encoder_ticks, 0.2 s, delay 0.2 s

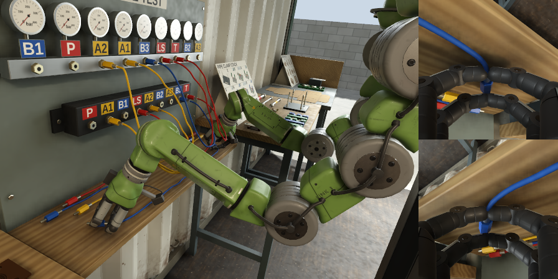R joints 5 -2 30 84 135 104 82, 586 -297 10, 41 -25 -88, 53 85 0, 0, tips 18 -7 129, 18 6 130, -18 5 131, -18 -5 132. L joints 7 6 18 90 135 105 80, 596 312 11, 41 25 -87, -53 85 0, 0, tips 18 6 130, 18 -9 130, -18 -5 132, -18 5 132. Torso joints 662. Base. Camera 176 708 452, 37 -86 -36, -90 -43 10
2106,2027,2394,3000,3583,3233,2985,0,18,-7,129,18,6,130,-18,5,131,-18,-5,132,2128,2120,2247,3071,3585,3246,2954,0,18,6,130,18,-9,130,-18,-5,132,-18,5,132,662,0,0,2048

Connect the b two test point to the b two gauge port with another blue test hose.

2103,2013,2419,3019,3561,3275,2961,0,18,0,126,18,-6,123,-18,-10,122,-18,11,122,2124,2109,2271,3092,3561,3291,2928,0,18,0,126,18,4,124,-18,10,123,-18,-10,123,662,0,0,2048
